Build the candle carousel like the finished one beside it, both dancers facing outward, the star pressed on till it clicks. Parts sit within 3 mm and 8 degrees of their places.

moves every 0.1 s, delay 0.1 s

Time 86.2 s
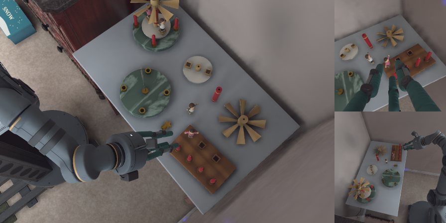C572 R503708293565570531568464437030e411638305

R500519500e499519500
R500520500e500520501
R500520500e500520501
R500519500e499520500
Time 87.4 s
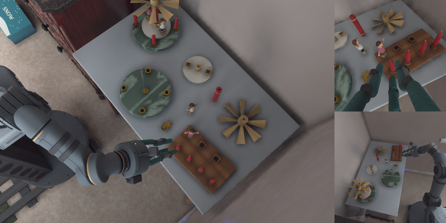C572 R503734293565570531569464437030e411664306

R500510500e499513501
R500506500e500506501
R500503500e500502500
hold
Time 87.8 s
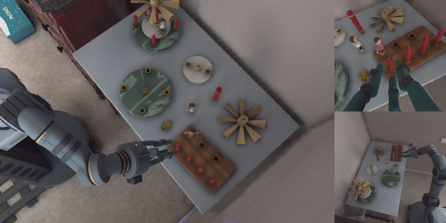C572 R503738293565569531568464437030e411670306

hold
hold
R506507502
R511513503
R513514504
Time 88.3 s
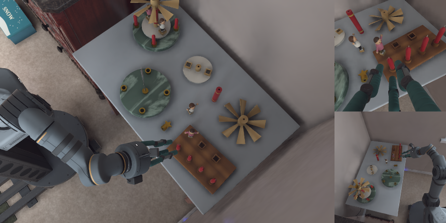C572 R504739294565570531568464437030e411670305

R511511505
R507509504
R505506503
hold
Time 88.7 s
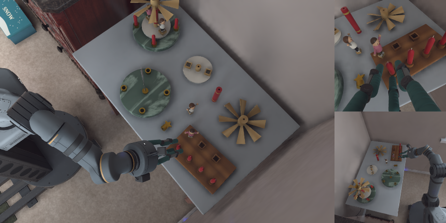C572 R509744296565570531569464437030e416673305

hold
R500500500
hold
R500501500500500500482
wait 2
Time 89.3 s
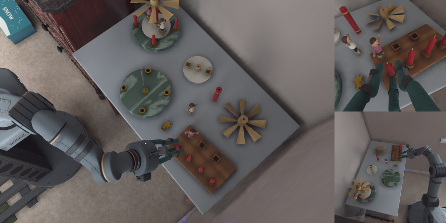C572 R510745296565570531569464437030e416673305

hold
hold
hold
hold
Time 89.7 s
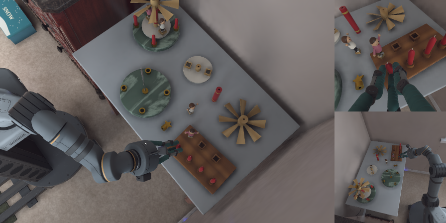C572 R509745296565570531569464437017e416673305

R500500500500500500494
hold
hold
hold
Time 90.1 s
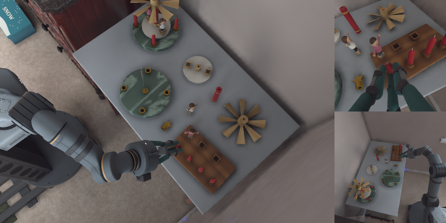C572 R509745296565570531569464437016e416673305

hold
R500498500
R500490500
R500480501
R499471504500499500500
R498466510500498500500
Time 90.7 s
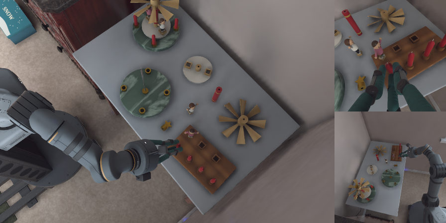C572 R509739296565570531569464437018e414672307

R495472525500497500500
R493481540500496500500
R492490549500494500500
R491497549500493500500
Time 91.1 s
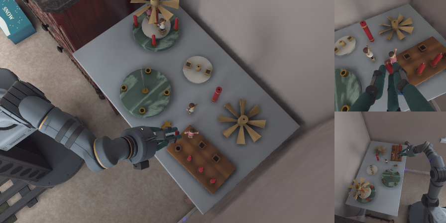C572 R508728306564569533571464439017e411669313

R491501548500493500500
R491503549500493500500
R491506549501494500500
R491509546501494500500
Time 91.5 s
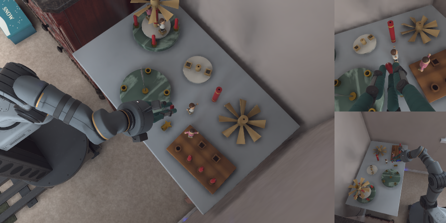C572 R504728328560569539576463447016e406666324

R492512539500495500500
R494515532500496501500
R496517521
R498516511500499500500
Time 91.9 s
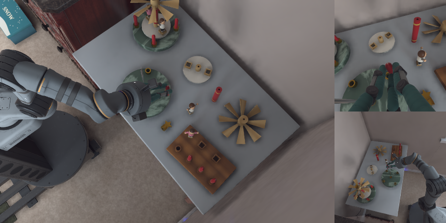C572 R500734347557569544580464453016e404665332

R499509504
hold
hold
R500500500
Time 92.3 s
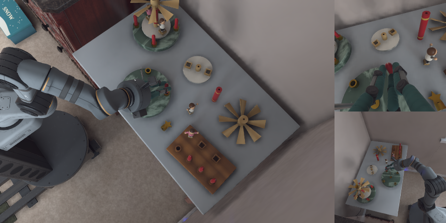C572 R500738349557569544581463453016e405665333

hold
R500501500501500501500
R501502500
R501503499501500501500
R500504500
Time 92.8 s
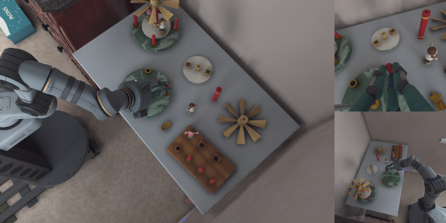C572 R500738349556569545581465453016e406665332

R500505500
R500505500
R500505500
R500505500
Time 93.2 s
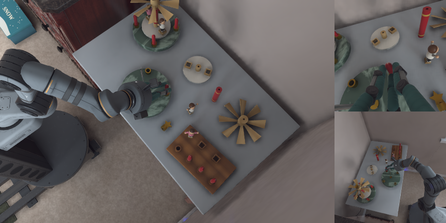C572 R500740349556569545581465453016e407666332

R500506500
R500506500
R500506500
R500505500
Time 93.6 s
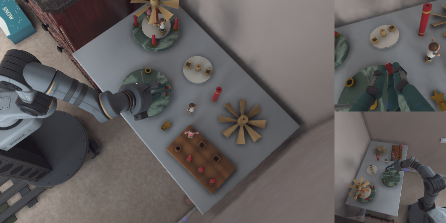C572 R500742349556569545581465453016e407666332

hold
hold
R500500500500500500500
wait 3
R500500500500500500513
hold
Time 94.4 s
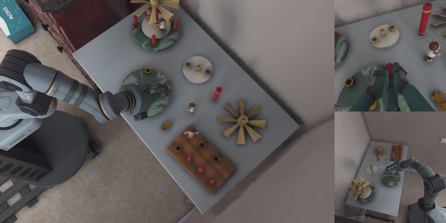C572 R500743349556569545581465453016e407666331

hold
hold
hold
hold
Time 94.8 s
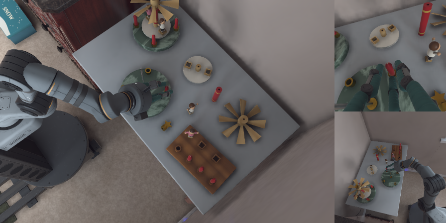C572 R500743349556569545581465453030e407666331

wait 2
R498497498
R494490494
R490484486500501500500
R491482474500503500500
R495484464501505499500
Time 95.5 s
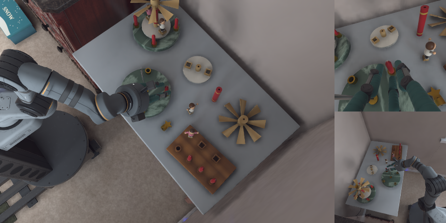C572 R497739346557569545580465452030e404665331

R500488455501507499500
R504493450501509499500
R508497448500510498500
R510498448500510498500
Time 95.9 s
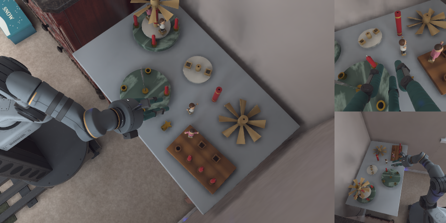C572 R497733324563567538573464442030e402665323

R511500449500510498500
R512502449500510498500
R514503450500510498500
R515504454501509498500
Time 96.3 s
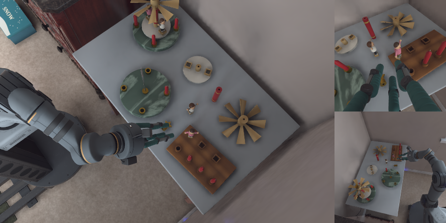C572 R501733304569566530564463433030e405666315

R516507461500508499500
R516509470500506499500
R516510483500504499500
R514509492
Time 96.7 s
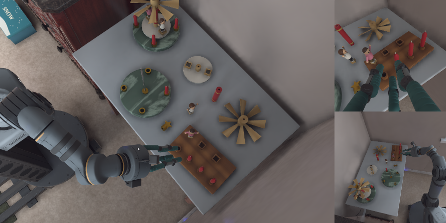C572 R508736287573565522556463426030e411670306

R507505499499501499500
R502501501
hold
hold
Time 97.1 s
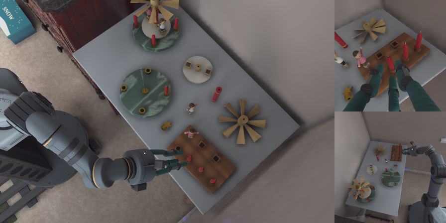C572 R512739285574564521554462425030e414672305

R506506502
R512511504
R514512504
R512510503500501500500
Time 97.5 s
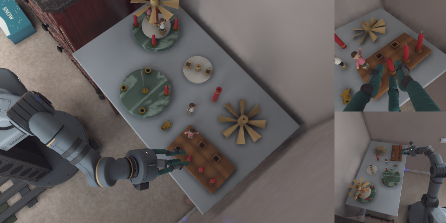C572 R515741285574564521554462425030e416674304

R509507502
R506505502
hold
hold
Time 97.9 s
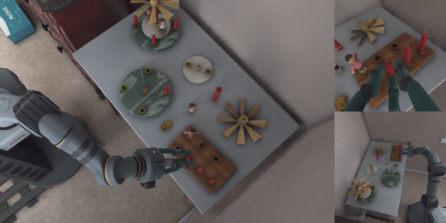C572 R519745286574564520554462425030e420676304

R500499500
hold
R500500500500500500483
hold
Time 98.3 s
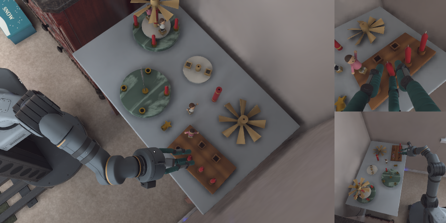C572 R519745286574564520553462425028e420676304

R500500500
hold
hold
hold
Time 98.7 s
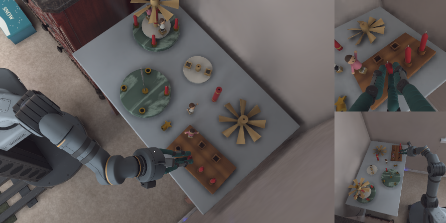C572 R519745286574564520553462425017e420676304

R500500500500500500494
hold
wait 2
R500499500
R500490500
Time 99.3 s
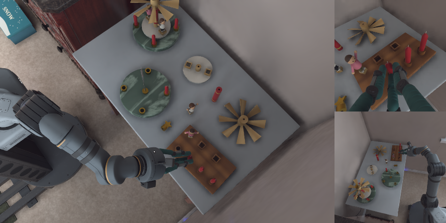C572 R519745286574564520553462425017e420676304

R498479500
R492472504500499501500
R484470508500498501500
R472475514500497501500
